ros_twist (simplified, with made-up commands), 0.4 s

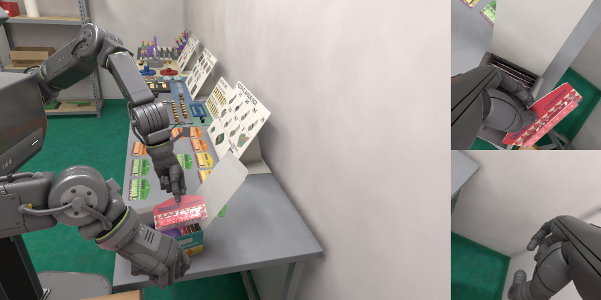R 583 -361 220, 0 0 -100, 100 0 0, 19, tips 14 18 90, 14 61 91, 5 37 62, -9 34 55, -18 33 50. L 575 -132 199, 24 -73 -64, -17 -68 71, 0, tips 13 -35 104, 20 -44 105, 5 -43 105, -9 -35 47, -18 -35 42. Base. Camera 672 -673 643, 1 87 -49, 100 2 6

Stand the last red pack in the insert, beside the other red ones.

right_twist: {linear: {x: 0.000, y: 0.000, z: 0.000}, angular: {x: 0.00, y: 0.00, z: 0.00}}
right_gripper: {position: 0.019}
right_thumb: {thumb_x: 0.000, thumb_y: 0.000, thumb_z: 0.000}
right_index: {index_x: 0.000, index_y: 0.000, index_z: 0.000}
right_middle: {middle_x: 0.000, middle_y: 0.000, middle_z: 0.000}
right_ring: {ring_x: 0.000, ring_y: 0.000, ring_z: 0.000}
right_little: {little_x: 0.000, little_y: 0.000, little_z: 0.000}
left_twist: {linear: {x: -0.022, y: 0.049, z: -0.011}, angular: {x: 0.97, y: -0.24, z: -0.93}}
left_gripper: {position: 0.000}
left_thumb: {thumb_x: -0.003, thumb_y: 0.001, thumb_z: 0.000}
left_index: {index_x: 0.000, index_y: 0.000, index_z: 0.000}
left_middle: {middle_x: 0.000, middle_y: 0.000, middle_z: 0.000}
left_ring: {ring_x: -0.001, ring_y: -0.003, ring_z: -0.001}
left_little: {little_x: 0.000, little_y: 0.000, little_z: 0.000}
cmd_vel: {linear: {x: 0.000, y: 0.000}, angular: {z: 0.000}}
